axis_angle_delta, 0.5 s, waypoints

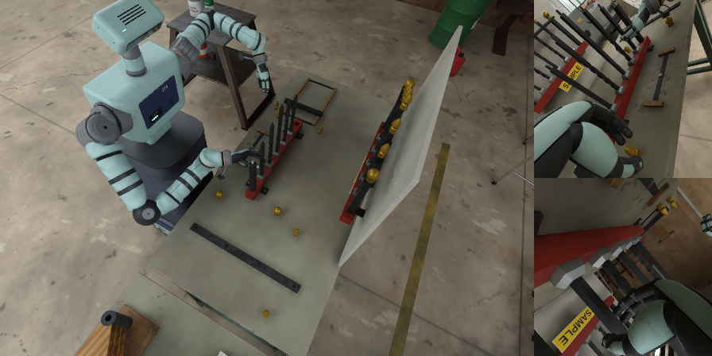R 501 44 130, 100 1 0, -1 100 -6, 24, tips 13 21 104, 20 58 105, 5 58 105. L 300 418 141, 1 0 -100, -82 58 0, 24, tips 13 -21 104, 20 -57 105, 5 -58 105. Base. Camera 805 -524 1015, -24 49 -84, 88 48 4

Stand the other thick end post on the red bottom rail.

right position: -3.3 -0.3 0.8; rotation: 0.36 0.93 0.02 2.0; gripper: 2.4; thumb: 0.0 0.0 0.0; index: 0.0 0.1 0.0; middle: 0.0 0.0 0.0
left position: 1.1 1.4 -1.6; rotation: -0.02 0.02 1.00 7.8; gripper: 3.9; thumb: 0.0 0.7 0.0; index: 0.0 -0.8 0.0; middle: 0.0 -0.8 0.0
base: 0.0 0.0 0.0
